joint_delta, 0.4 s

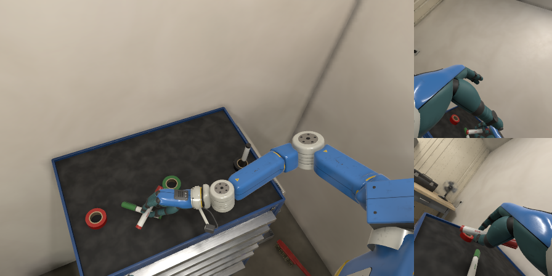R joints 51 47 -60 103 -9 -34 87, 675 -17 96, 57 40 -72, 69 24 68, 4, tips 16 34 125, 16 61 126, 6 45 63. L joints 5 28 13 128 85 -37 42, 515 187 292, 25 -97 6, -90 -26 -35, 96, tips 15 12 123, 21 -106 124, 4 -106 125. Torso joints 682. Camera 417 310 1004, 20 -57 -79, -89 -44 9

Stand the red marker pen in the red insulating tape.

R650475376345485661353496t501511496i502488496m500500500 L500500500500501500499500
